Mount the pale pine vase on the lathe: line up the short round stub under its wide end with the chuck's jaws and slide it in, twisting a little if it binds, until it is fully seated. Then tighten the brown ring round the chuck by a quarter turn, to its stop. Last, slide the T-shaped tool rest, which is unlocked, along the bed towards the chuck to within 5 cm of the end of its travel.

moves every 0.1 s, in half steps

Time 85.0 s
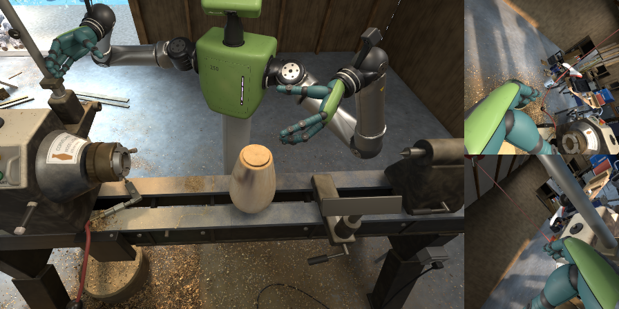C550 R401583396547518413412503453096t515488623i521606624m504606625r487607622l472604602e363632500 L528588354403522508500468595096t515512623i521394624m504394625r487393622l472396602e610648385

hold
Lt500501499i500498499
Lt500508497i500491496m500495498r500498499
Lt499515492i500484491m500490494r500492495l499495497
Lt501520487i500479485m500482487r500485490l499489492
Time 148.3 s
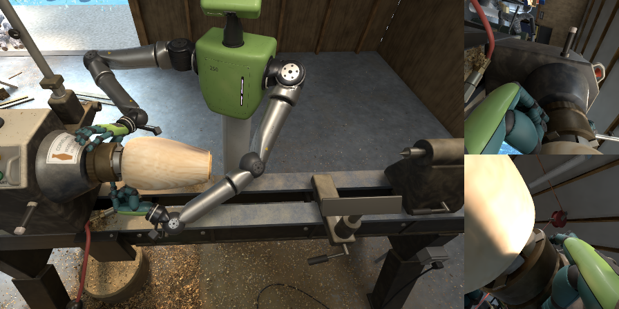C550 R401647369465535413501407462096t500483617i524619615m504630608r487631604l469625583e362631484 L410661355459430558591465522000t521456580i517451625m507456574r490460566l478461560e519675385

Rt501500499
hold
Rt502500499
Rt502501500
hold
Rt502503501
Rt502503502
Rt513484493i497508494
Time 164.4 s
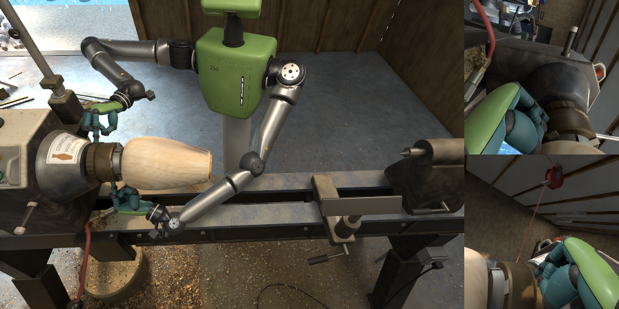C550 R403632374486557419458422453000t521544580i517550625m506543575r490540567l478539560e362620490 L410661355459430558591465522000t521456580i517451625m507456574r490460566l478461560e519675385

R499526492504500499500
Ri500497499 Li505525487
Ri500496499
Ri500495498 Li505526486
R497524492i501494498
R499526490510500499500i500496499 Li505527486
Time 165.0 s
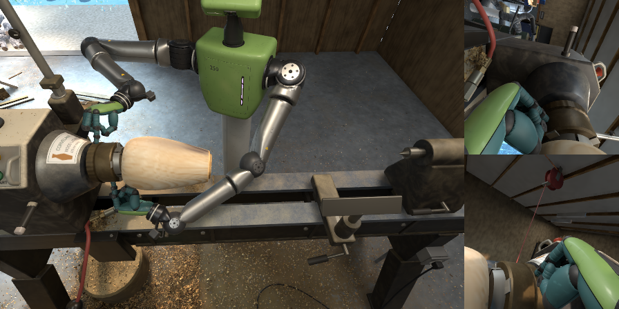C550 R403633374486556419459422453000t521544580i517550625m506543575r490540567l478539560e362620489 L410661355459430558591465522000t521456580i517450625m507456574r490460566l478461560e519675385

R500528486514500498500i500497499
R499528480522500499500i500496499e503482477 Li506527485
R499528476530500498500i501494498 Li505527486
R498526474536500497500i501492497
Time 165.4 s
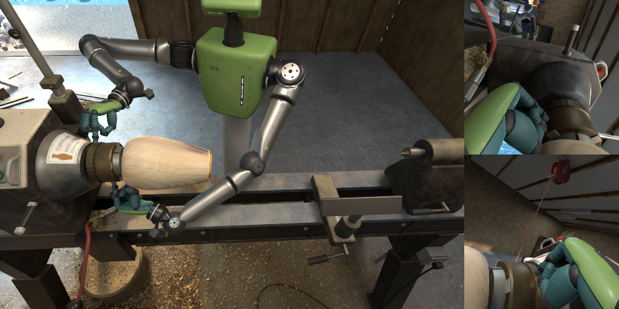C550 R403632373485563424459426447000t521544580i517551625m506543575r490540567l478539560e363616487 L410662356459430559591464522000t521456580i517450625m507456574r490460566l478461560e519675385

R500528474538498496500i501494498
R502530473534498497500i501495498 Li505526486
R505534477528498498500i501496498 Li505525487
R508536483518498499500i500499500 L490442528
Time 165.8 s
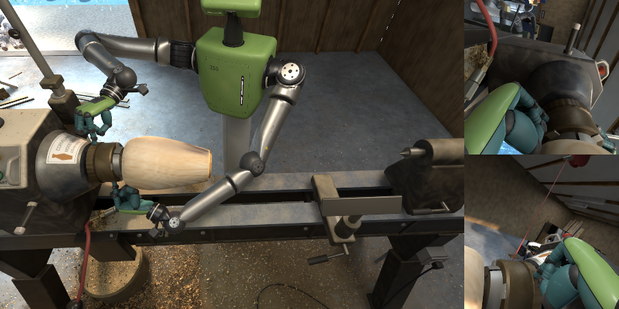C550 R402631370485578440459440432000t521543580i518544623m506543575r490540567l478539560e364611483 L410662357459431559591464521000t521456580i517451625m507456574r490460566l478461560e519675386

hold
R507540491508498497500i500501500
R505540491i500499499 L492440525
Ri500499500
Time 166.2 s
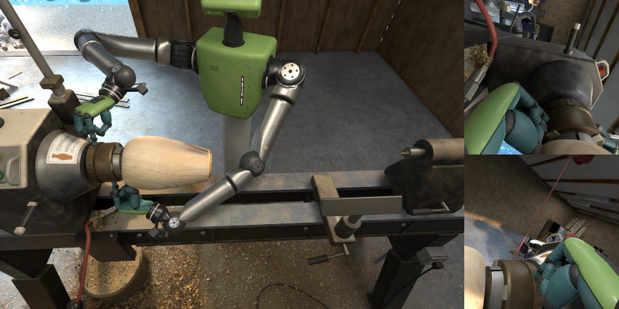C550 R402630369485580441459441431000t521544580i518545623m506543575r490540567l478539560e364610482 L410662357459431559591464521000t521456580i517451625m507456574r490460566l478461560e519675386

Ri499502501
hold
R504538485512498498500i500500499
R501538482518498499500i500501500 Li505524487
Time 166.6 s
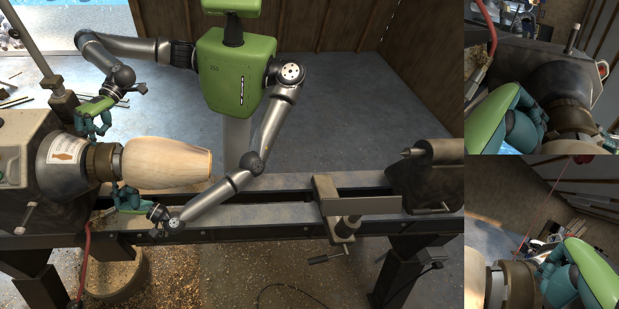C550 R402630370485580442459441430000t521544580i517547624m506543575r490540567l478539560e364610481 L410662357459431559591464521000t521456580i517451625m507456574r490460566l478461560e519675386

R501538478524500499500i500500499
R503540477528498498500i500500499e511478464 Li505525487
R503540477532498497500i500501500
R505542481532498499500i499502501 Li505526486
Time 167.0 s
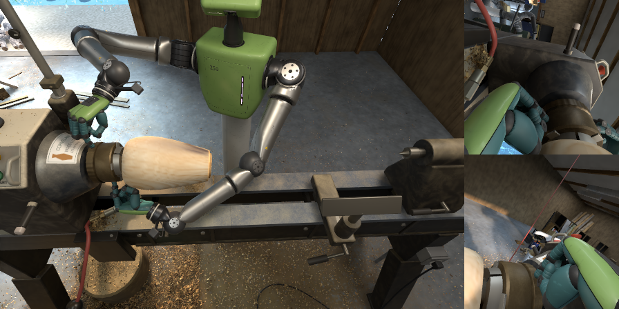C550 R402630366485588455459453422000t521544580i518545622m506543575r490540567l478539560e366604476 L410662357459431559591464521000t521456580i517450625m507456574r490460566l478461560e519675386

R508542483530498500500i499504503
R508544485528498500500i498507504 Li505526486
R505544491520500499500i499504502 Li505527486
Ri500501500
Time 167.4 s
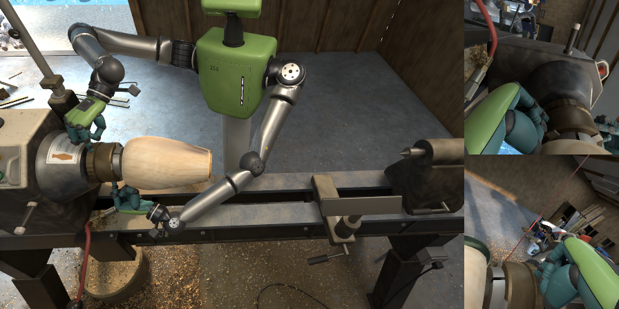C550 R403630363485594468460465415000t521544580i517550625m506543575r490540567l478539560e368600470 L410662357459431559591464521000t521456580i517450625m507456574r490460566l478461560e519675386

Li506527485
L492442527
Ri500501500 Li505526486
R501542504508500499500
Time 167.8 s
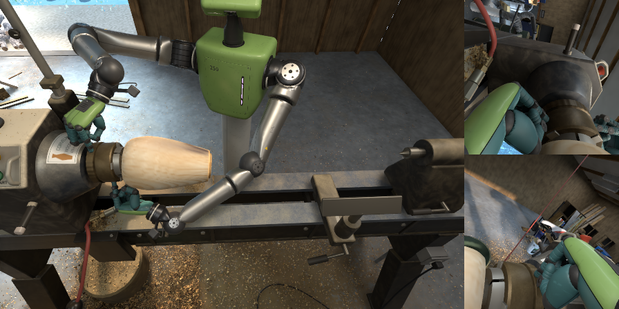C550 R402630363485594468460465416000t521544580i517547624m506543575r490540567l478539560e368600470 L410662356459431559591464521000t521456580i517451625m507456574r490460566l478461560e519675386

R502544500518500499500
R501546496526500498500
R501550492534500499500
R501552490538498500500i499502501
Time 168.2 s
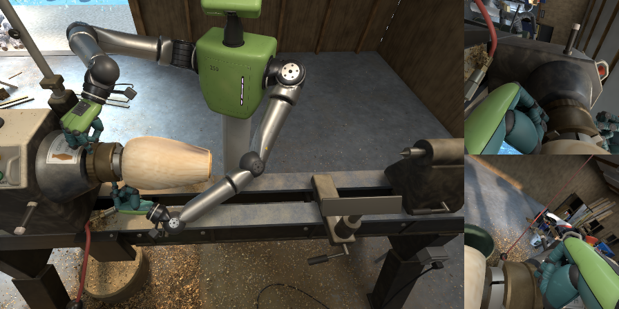C550 R402630361485597479460475412000t521544580i517547624m506543575r490540567l478539560e371597465 L410662357459431559591464521000t521456580i517451625m507456574r490460566l478461560e519675386

R501554492540498500500
R501554494542500500500e527488448 Li506527485
R501556494540500500500e527490450
R502558498536500499500
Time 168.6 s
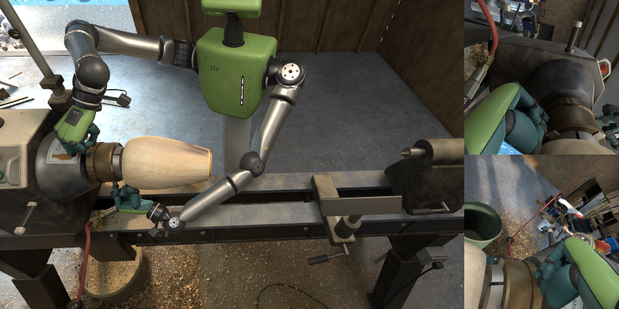C550 R402631358484599505460498408000t521544580i517547624m506543575r490540567l478539560e377592456 L410663358459431560591464521000t521456580i517451625m507456574r490460566l478461560e519675386

R503558504526500498500 Li506527485
Li506527485
Ri499503501
Li506528485
R504554514508500499500i499504501
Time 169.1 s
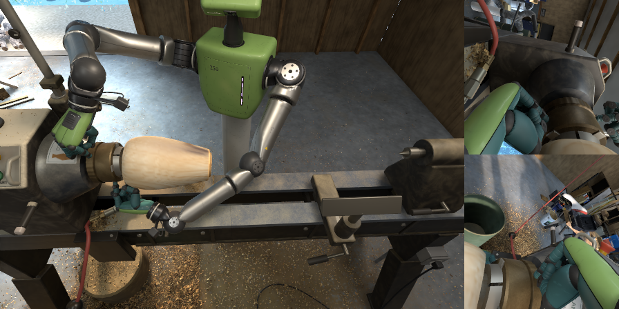C550 R402631358484598510460502409000t521544580i518546624m506543575r490540567l478539560e379591452 L410663358459431560591464521000t521456580i517451625m507456574r490460566l478461560e519675386

R504550516496500499500
R503542520484500498500i499503501
R503530524474498500500 Li505527485
R503520524472500500500 Li505526486
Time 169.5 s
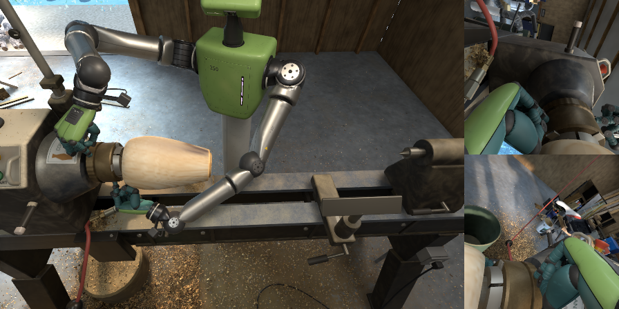C550 R402631359484599495460489409000t521544580i518545624m506543575r490540567l478539560e375593459 L410663357459431560591464521000t521456580i517452625m507456574r490460566l478461560e519675386

R503512520476500500500i499505502
R504500516484500498500 Li505525486
R503486510490500499500i499506501
R503468506494500501500i499505501e503488508 Li505524487
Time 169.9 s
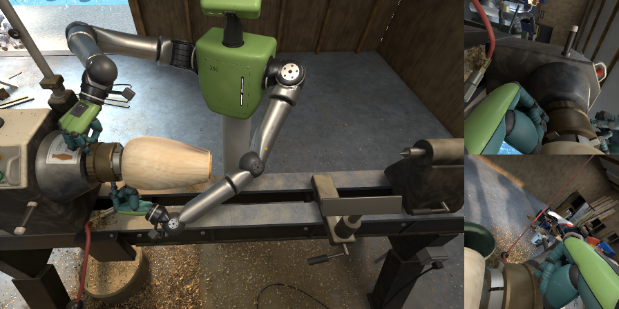C550 R402630360485597482460477411000t521544580i517549625m506543575r490540567l478539560e371596464 L410661355459430559591465521000t521456580i517452625m507456574r490460566l478461560e519675385

R507440505496500501500i500501500e510474503 Li505525487
R510422511i500497500e512470500
R517422530i501495499e508472511 L494452541
R522432553e502476526 Li504523488
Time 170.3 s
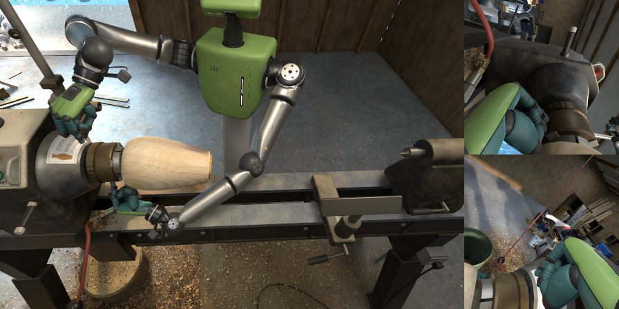C550 R404616361485597480460475412000t521544580i517549625m506543575r490540567l478539560e373590466 L410661355459430558591465522000t521456580i517452624m507456574r490460566l478461560e519674385

R526442569i500499500e499480535
R527448575e498484539 Li504522489
R527450575e497486537
R525452571e499486535 Li504522489
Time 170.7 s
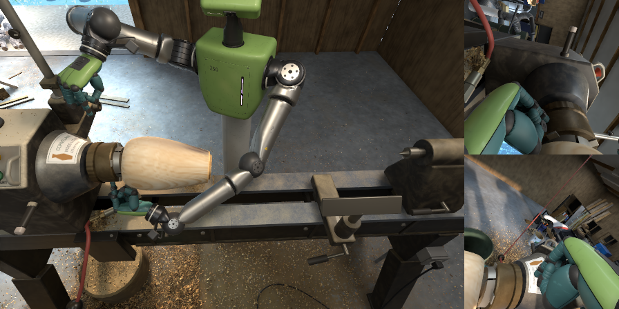C550 R408606373485597479459475412000t521544580i517547624m506543575r490540567l478539560e373587473 L410661355459430558591465522000t521456580i517452625m507456574r490460566l478461560e519674385

R517470548 Li504521489
R507488521
hold
hold
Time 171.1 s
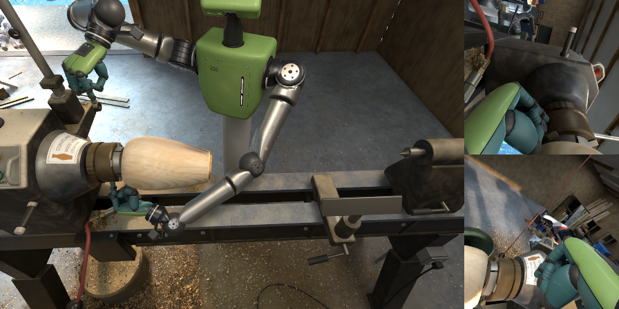C550 R410601380485597480459475412000t521544580i517547624m506543575r490540567l478539560e373585476 L410661355459430558591465522000t521456580i517451625m507456574r490460566l478461560e519674385

Li505522488
Li505523488
E509500
E532500
Li505524488 E560500
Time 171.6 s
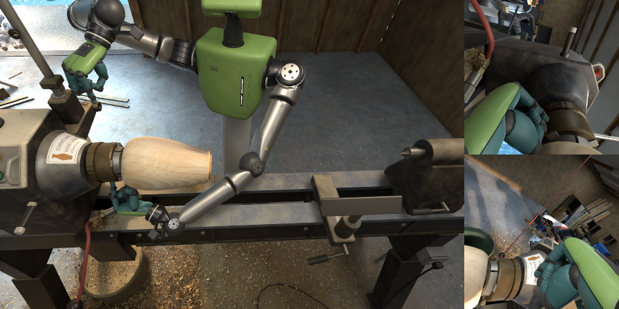C550 R410601380485597480459475412000t521544580i517547624m506543575r490540567l478539560e373585476 L410661355459430558591465522000t521456580i517451625m507456574r490460566l478461560e519675385

E579500
E578500
Li505523489 E555500
Li505523488
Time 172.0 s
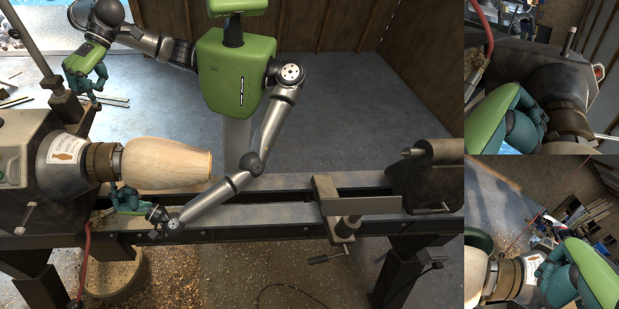C550 R410601380485597480459475412000t521544580i517547624m506543575r490540567l478539560e373585476 L410661355459430558591465522000t521456580i517452624m507456574r490460566l478461560e519674385

hold
hold
Li505522489
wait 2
L493464535i504522489e488488497
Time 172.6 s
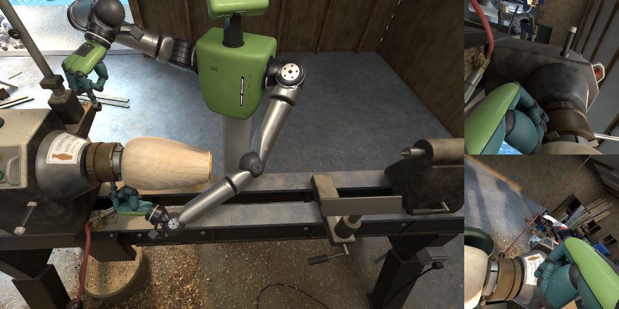C550 R410601380485597480459475412000t521544580i517547624m506543575r490540567l478539560e373585476 L410661355459430558591465522000t521456580i517452625m507456574r490460566l478461560e519674385

L493474527i504521489e481478495
L494482517e476478498
L498490508e473480501
L507502498491500504500i504518490
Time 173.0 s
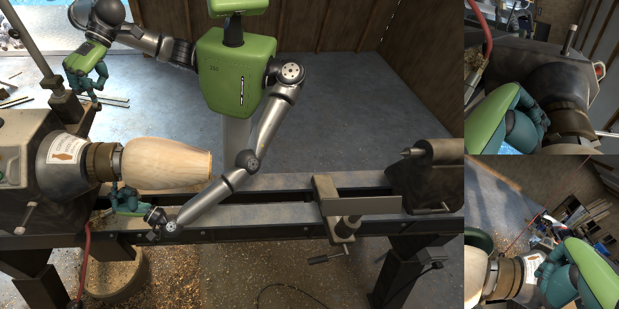C550 R410601381484597480459475412000t521544580i517547624m506543575r490540567l478539560e373585476 L409661355463429560593468520000t521456580i519463619m507456574r490460566l478461560e514670385

L514514487486494499500i503511493
R500500500 L520522478487490495500i501503499
L522522477485490492500i499493504
L524520479480488491500i498492504
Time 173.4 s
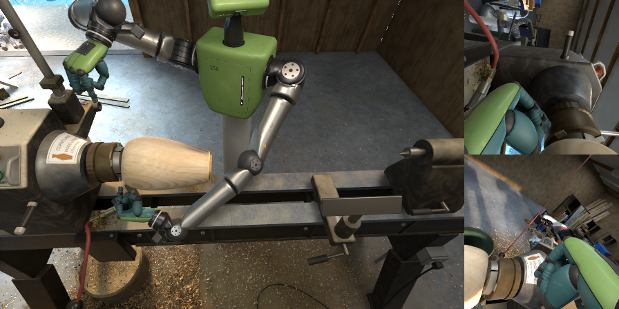C550 R410601381485597480459475412000t521544580i517547624m506543575r490540567l478539560e373585476 L413665352457437565590468528000t521457581i519462620m507456574r490460566l478461560e518671383

L527520476476486488500i499495502
L531522475474484487500i499496502e551520492
L533524473472482487500i499495502e552524497
L548530467461476484500i499495502
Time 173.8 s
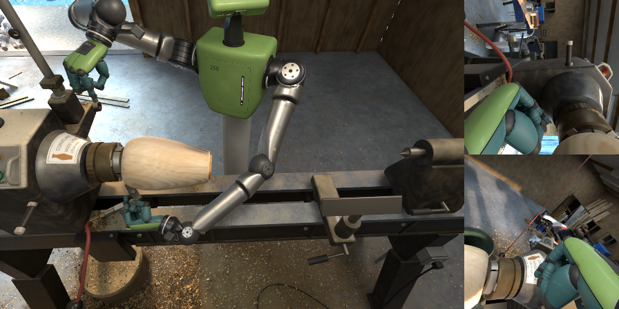C550 R410601381485597480459475412000t521544580i517547624m506543575r490540567l478539560e373585476 L419671346444455569583467545000t521456580i518455623m507456574r490460566l478461560e528675381

L565536461450470479500
L578538462446468478500
L584538467444468478500
R500500500 L591534473444470478500
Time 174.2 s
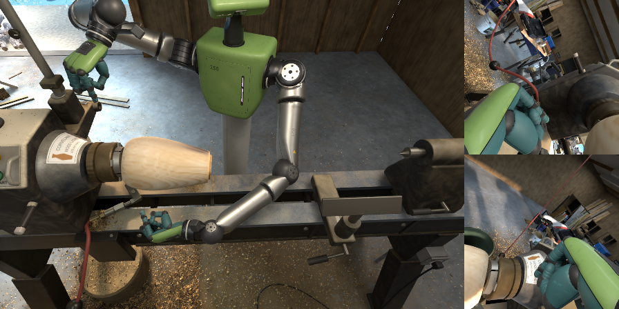C550 R410601381485597480459475412000t521544580i517547624m506543575r490540567l478539560e373585476 L434680338424492565565479573000t521456580i517452625m507456574r490460566l478461560e552678378

L600532478444470478500e629490503
L606526487443470482500e631482510
L612520497442472484500
L617514509446476484500
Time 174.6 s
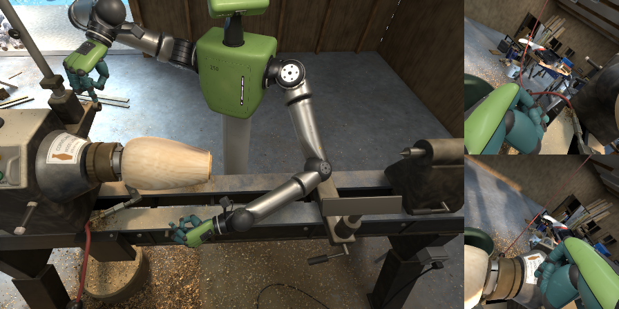C550 R410601381485597480459475412000t521544580i517547624m506543575r490540567l478539560e373585476 L457688334413529541545508589000t521456580i517452625m507456574r490460566l478461560e581674381

L617506517448478485500
L617500527450480487500
L612494538455482491500
L610488548461484492500e601442556
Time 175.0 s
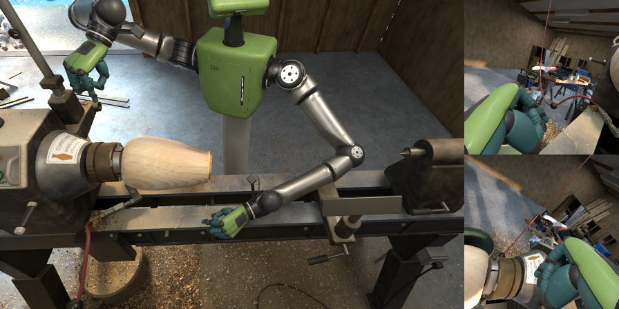C550 R410601381485597480459475412000t521544580i517547624m506543575r490540567l478539560e373585476 L482689338413547513533537587000t521456580i517452625m507456574r490460566l478461560e607661389

L609482552465486493500e593454573
L603480559468490496500e583442570
L600476562470490497500
L596474563476490498500
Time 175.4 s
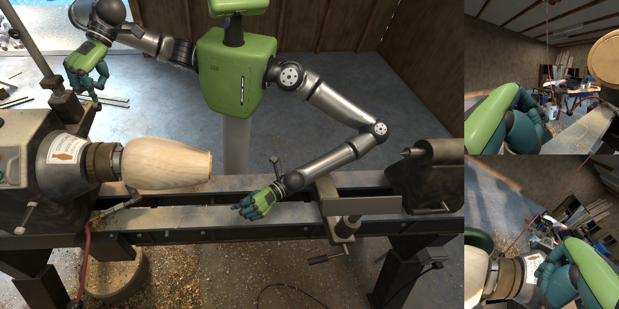C550 R411601381485597480459475412000t521544580i517547624m506543575r490540567l478539560e373585476 L506685350415551491527557578000t521456580i517452625m507456574r490460566l478461560e626647404

L599474564480490497500
L598476562484492498500
L601478558488492497500
L604482553493490496500
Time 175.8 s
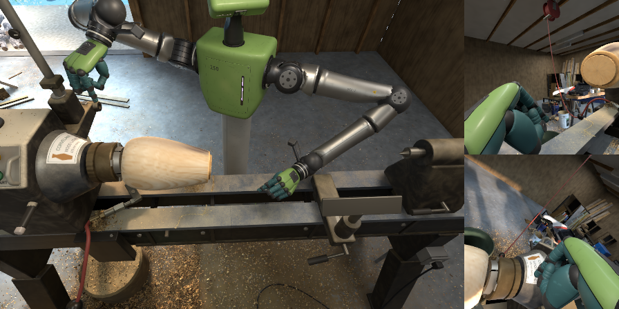C550 R410601381485597480459475412000t521544580i517547624m506543575r490540567l478539560e373585476 L528679363417551478522566571000t521456580i517452625m507456574r490460566l478461560e635622416

L608488546496488493500
L613498536500486492500
L617506527504484491500
L617514519507484487500
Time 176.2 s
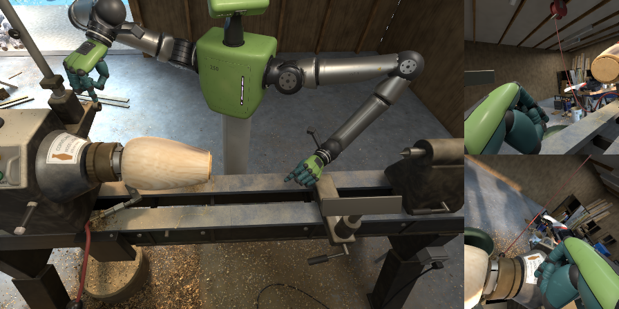C550 R410601381485597480459475412000t521544580i517547624m506543575r490540567l478539560e373585476 L553678371423556469519566573000t521456580i517452625m507456574r490460566l478461560e633598424

L618520513510484484500
L620524507512484484500
L621528503512482484500
L619528501513482483500
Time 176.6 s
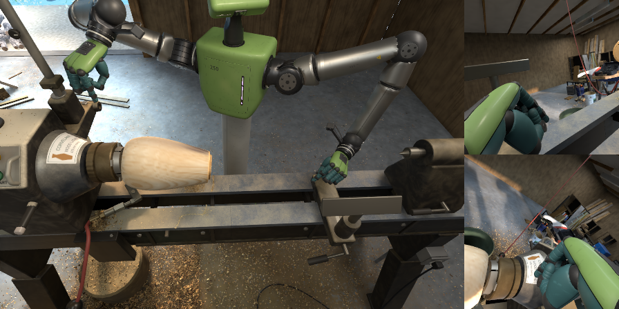C550 R410601381485597480459475412000t521544580i517547624m506543575r490540567l478539560e373585476 L575681374433565465517559579000t521456580i517452625m507456574r490460566l478461560e629587427

L621528501513482483500
L615532500513482483500
L597534499512484484500
L560524500509490490500
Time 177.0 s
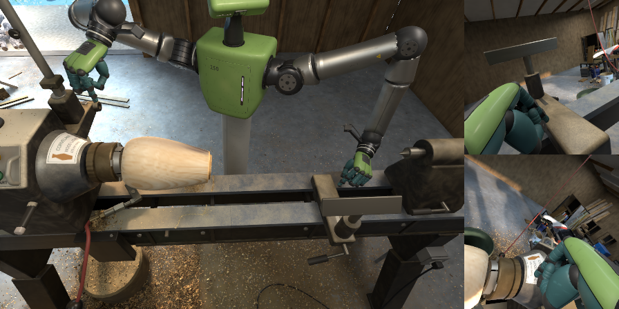C550 R410601381485597480459475412000t521544580i517547624m506543575r490540567l478539560e373585476 L603689374447577464512549586000t521456580i517452625m507456574r490460566l478461560e628584426

L521510499
L502502499500498498500
hold
L500506500
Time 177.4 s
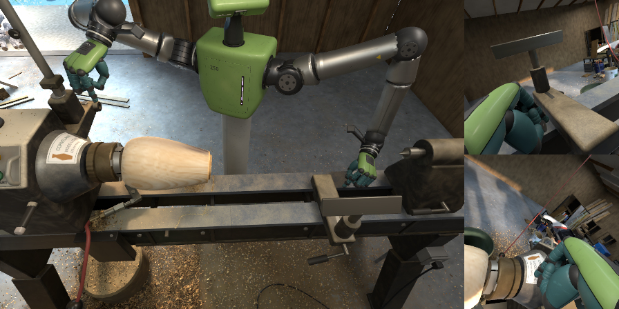C550 R410601381485597480459475412000t521544580i517547624m506543575r490540567l478539560e373585476 L606690374449579464512547587000t521456580i517452625m507456574r490460566l478461560e628584426

L502528500503498497500
L502550500505496495500
L492552500503496497500
L480540499
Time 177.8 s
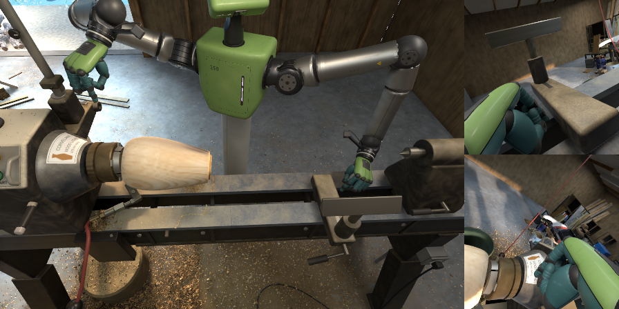C550 R411601381484597480459475412000t521544580i517547624m506543575r490540567l478539560e373585476 L606698374452580465511545589000t521456580i517452625m507456574r490460566l478461560e631591424

L471522499500502500500
L467508498500504500500
L461500499500506500500
L442498500499508504500
